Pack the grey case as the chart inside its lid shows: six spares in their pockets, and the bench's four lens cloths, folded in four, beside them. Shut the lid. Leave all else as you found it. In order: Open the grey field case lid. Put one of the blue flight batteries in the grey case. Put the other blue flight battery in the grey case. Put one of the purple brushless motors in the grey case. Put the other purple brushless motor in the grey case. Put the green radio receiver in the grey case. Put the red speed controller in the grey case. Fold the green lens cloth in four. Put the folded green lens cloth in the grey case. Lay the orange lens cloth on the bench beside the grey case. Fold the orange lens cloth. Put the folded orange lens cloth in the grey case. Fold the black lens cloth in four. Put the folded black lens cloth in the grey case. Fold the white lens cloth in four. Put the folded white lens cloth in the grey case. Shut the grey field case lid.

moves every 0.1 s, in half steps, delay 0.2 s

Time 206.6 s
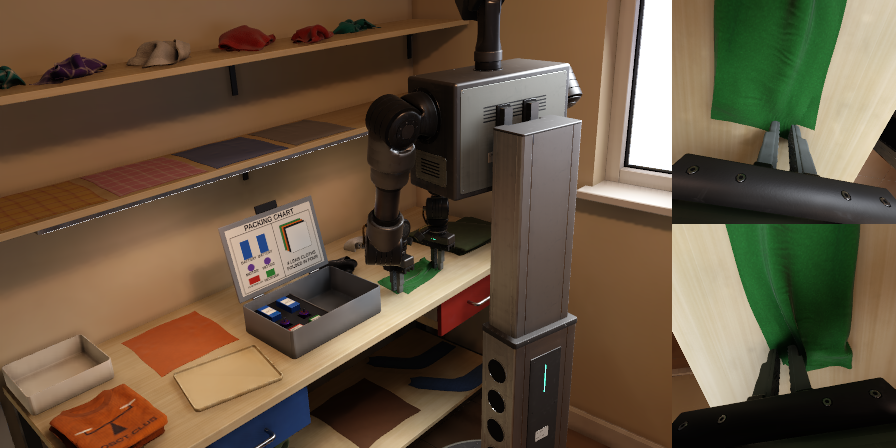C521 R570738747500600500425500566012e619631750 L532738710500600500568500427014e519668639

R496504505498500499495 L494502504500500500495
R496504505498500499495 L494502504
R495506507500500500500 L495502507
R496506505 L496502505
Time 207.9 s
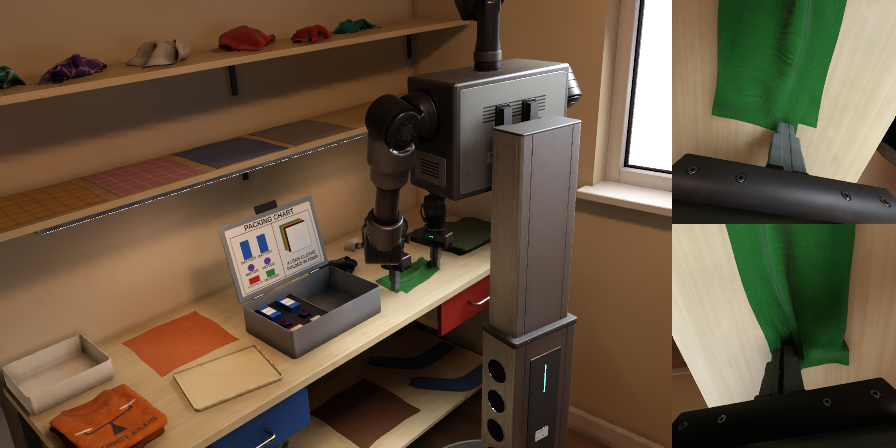C521 R569737749500600500425500566002e618629751 L531737711500600500568500426003e519667640

L498496504
R500496500
hold
hold
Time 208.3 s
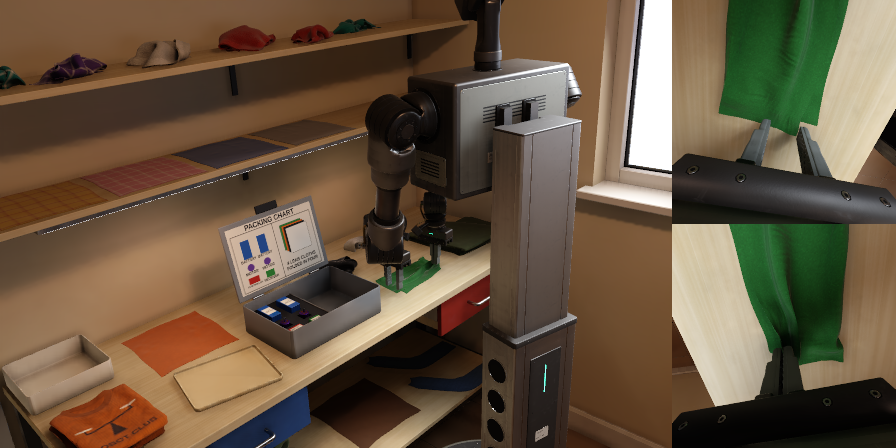C521 R569734748500600500425500566002e618628752 L530735712500600500568500426036e520667640

hold
L506504502500506500497
L509510504500510500500
L507514503500508500500
L502514501500504500500e488496512
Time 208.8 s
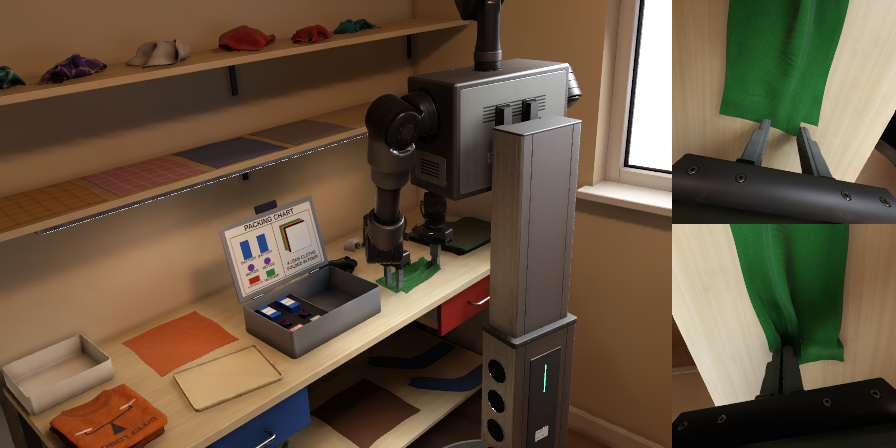C521 R569734748500600500425500566002e619628752 L530735712500600500567500426034e519667641

L500510500
L498508499
hold
hold
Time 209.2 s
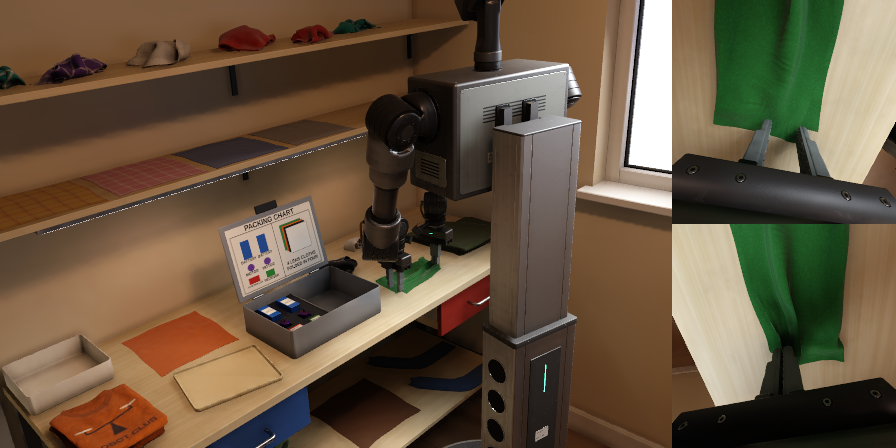C521 R569734748500600500425500566002e619628752 L531738713500600500564500423033e517666643

hold
L498504499498500499495
hold
hold
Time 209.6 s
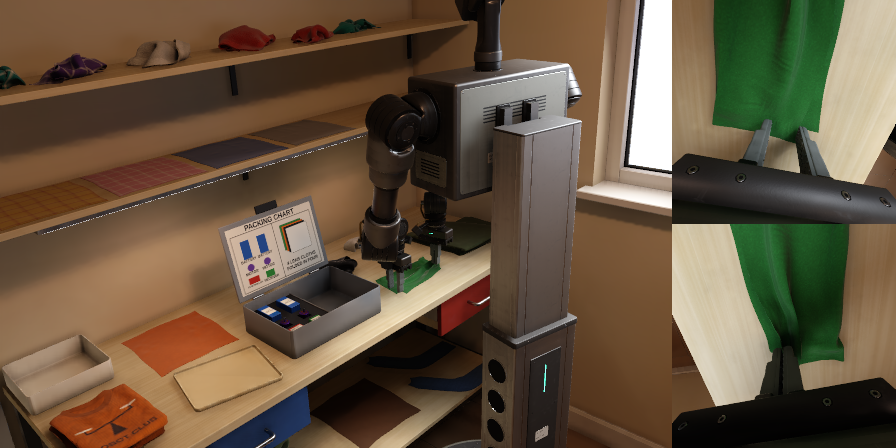C521 R569734748500600500425500566002e619628752 L531738713500600501564500423033e517666643

hold
L500504500499500502495
hold
L501504498
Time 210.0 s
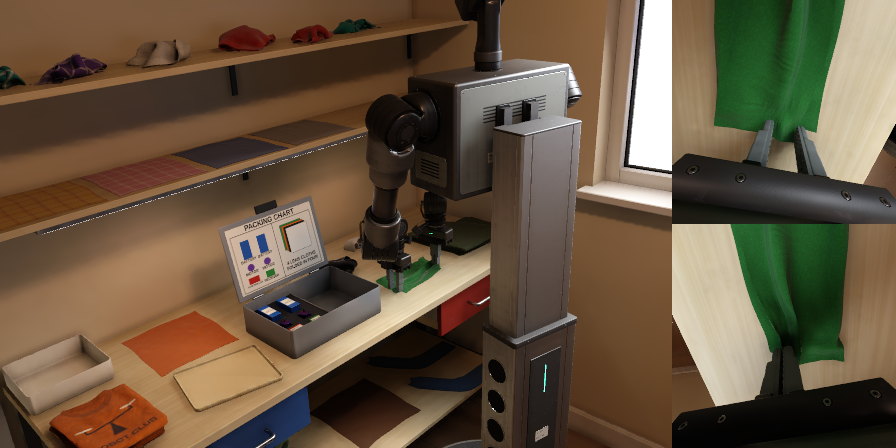C521 R569734748500600500425500566002e619628752 L531738713501600500564500423028e517666643

hold
L501504498500500500495
L498504499
hold
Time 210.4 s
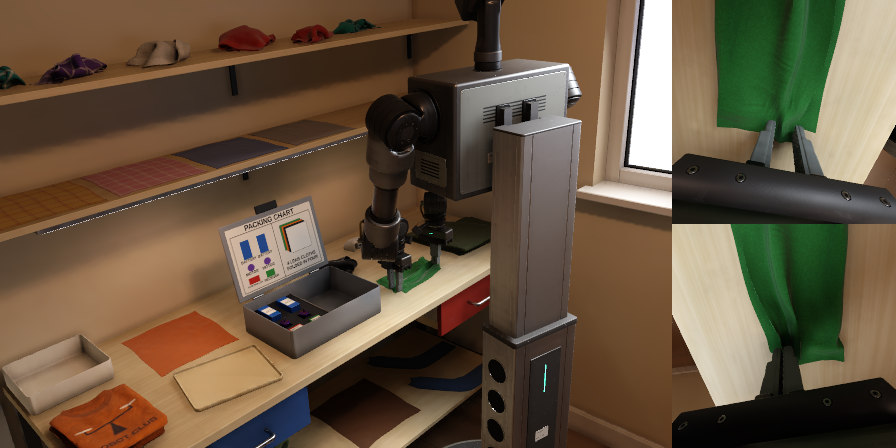C521 R569734748500600500425500566002e619628752 L531738713500600500564500423019e517666643

hold
L498504499500500500494
hold
L499504497
L499504497498500499495
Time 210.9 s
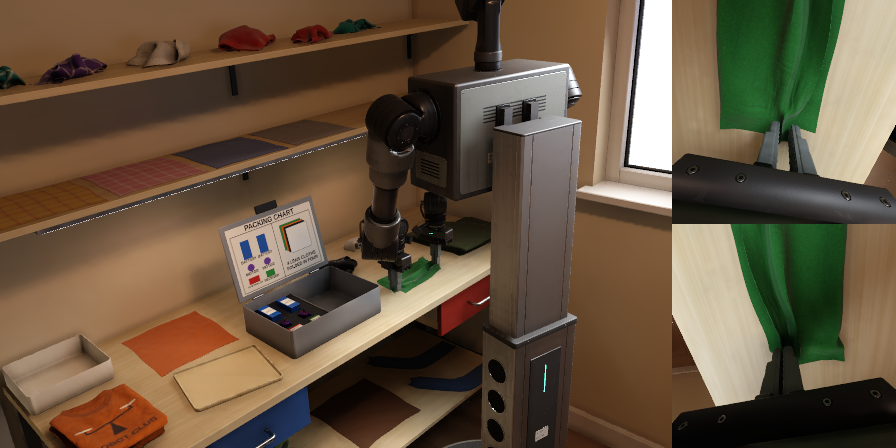C521 R569734748500600500425500566002e619628752 L531738713500600500563500423014e517666643

hold
hold
hold
L501504498500500500495
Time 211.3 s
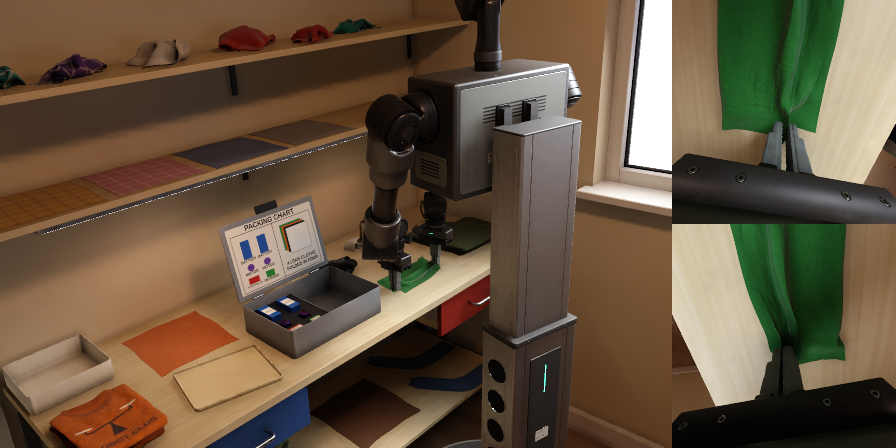C521 R569734748500600500425500566002e619628752 L531738713501600500563500423007e517666643

hold
hold
hold
hold
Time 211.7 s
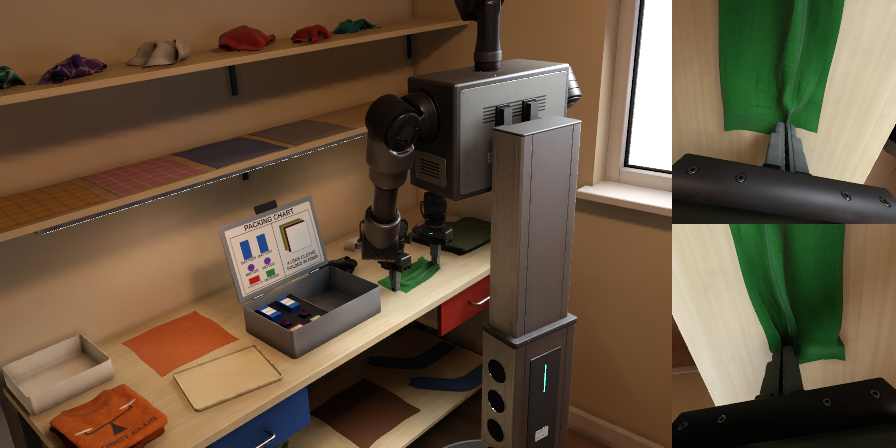C521 R569734748500600500425500566002e619628752 L531738713501600500563500423002e517666643

hold
L498504499
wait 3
Le486492512
Le473486523
Le465482531
Le464480533
Le465476535
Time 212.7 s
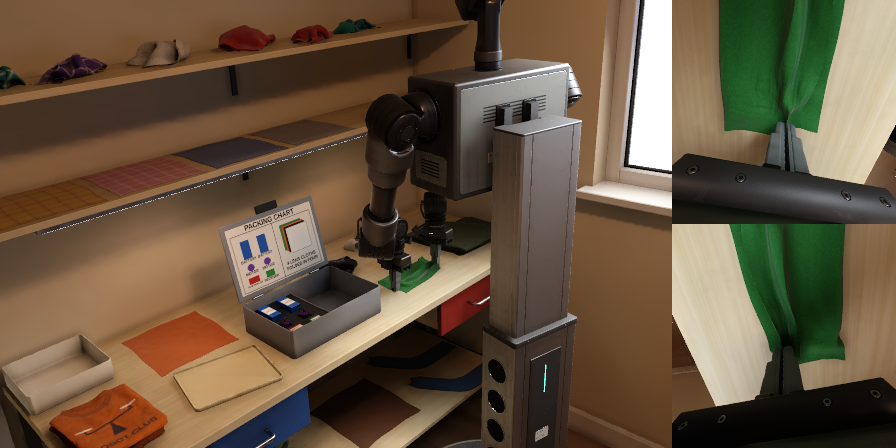C521 R569734748500600500425500566002e619628752 L531738713500600500563500423002e514665645

Le465474537
L501504498e465472537
Le466470538
Le468468539
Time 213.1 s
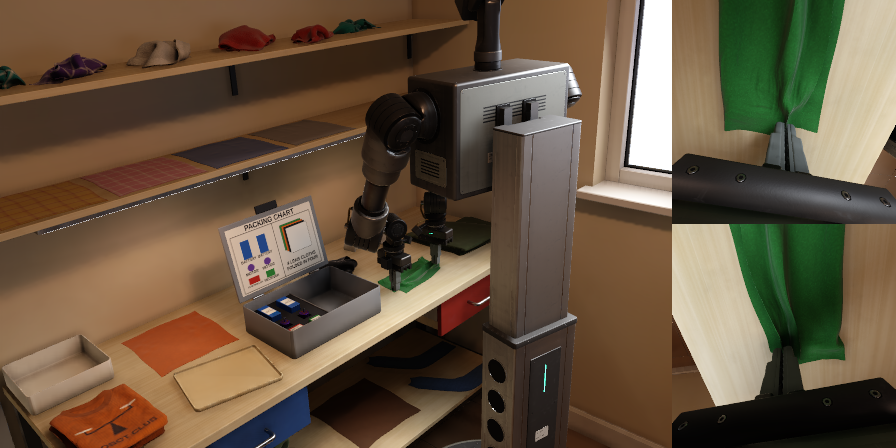C521 R569734748500600500425500566002e619628752 L531738713500600501563500423002e507660652

Le471466538
Le474466537
Le477464538
Le480464537
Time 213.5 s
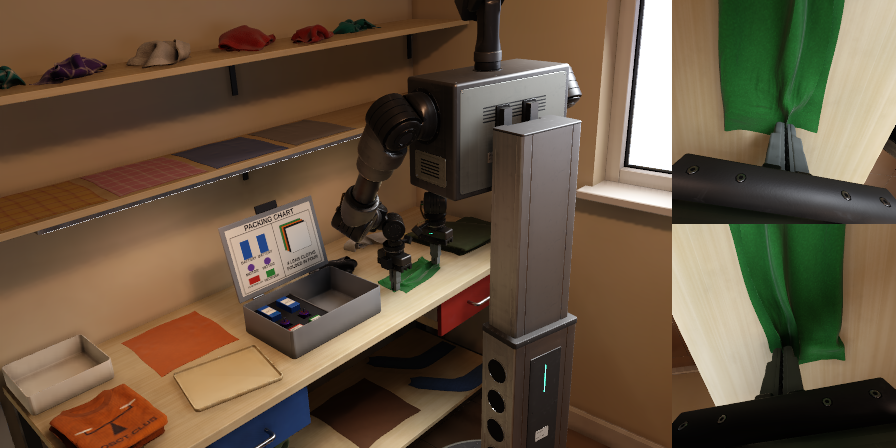C521 R569734748500600500425500566002e619628752 L531738713500600500563500423002e500654660

Le484462539
Le488460538
Le491460537
Le494460539
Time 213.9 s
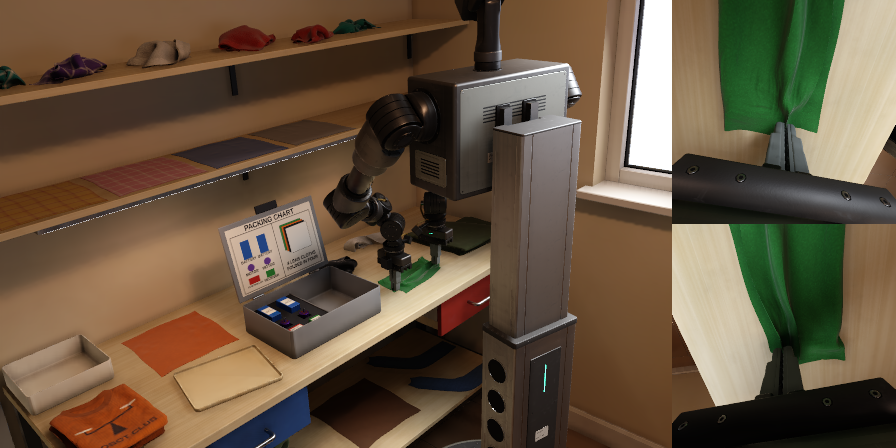C521 R569734748500600500425500566002e619628752 L531738713500600500563500423002e495646667

Le499460539
Le503458538
R498498499 L499502497e504458536
R491478481500504500500 L489478480499496502500e476460520
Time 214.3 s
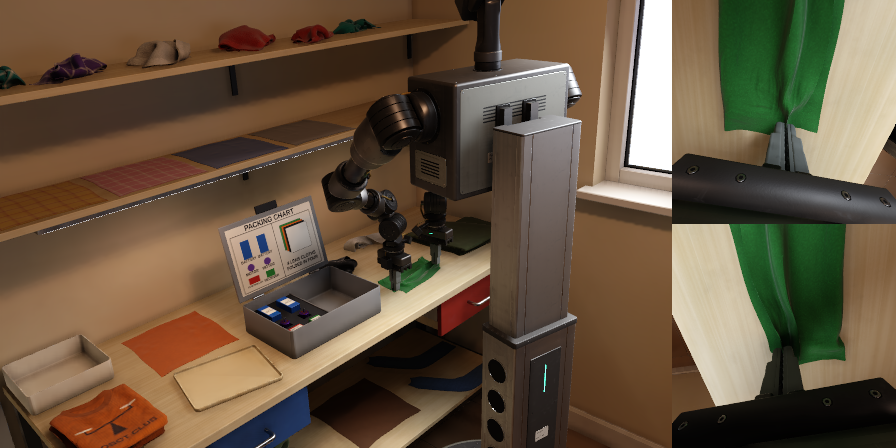C521 R569734748500600500425500566002e619628752 L531738713500600500563500423002e494638675

R480454459500510500500 L478450460499492502500e441464496
R485436454500512500500 L478430454500490500500e429464487
R498432460500510500500 L488424456499490497500e443466491
R514428467e512466523 L503422462498494499500e463458506
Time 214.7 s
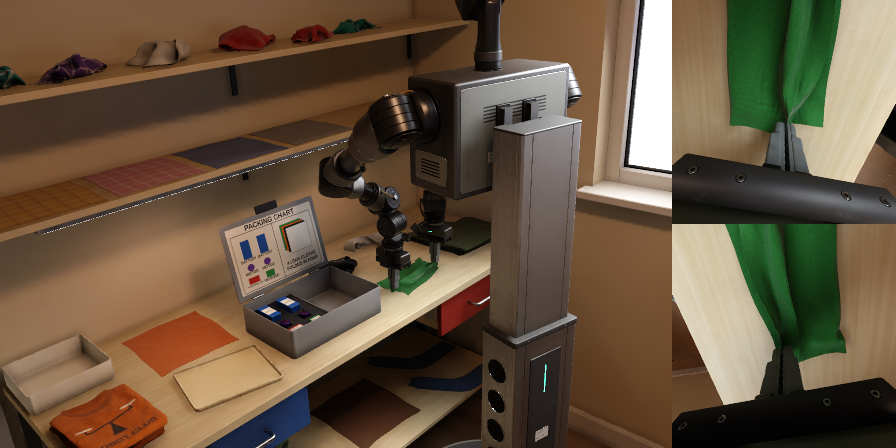C521 R567729745500600500427500569002e618627753 L529734709499600500566501425002e488629679

R523426473e514460523 L519418471e480454516
R528424475e509448525 L526416474e493456521
R529424473e501434529 L529416473e501442533
R530426469e492424529 L531420468500500500500e513420547
